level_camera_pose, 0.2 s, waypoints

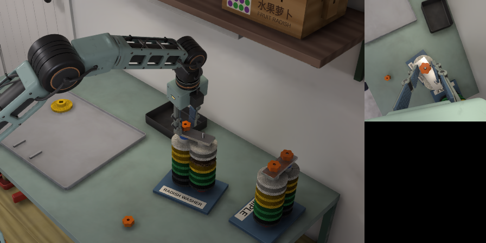R 11 880 1180, -3 96 27, 78 -15 60, 41. Base. Camera 1116, 0 59 80, 100 0 0
R503720545497596527578485560041 B500500500

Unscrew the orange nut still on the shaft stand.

R503720545504596528596488526041
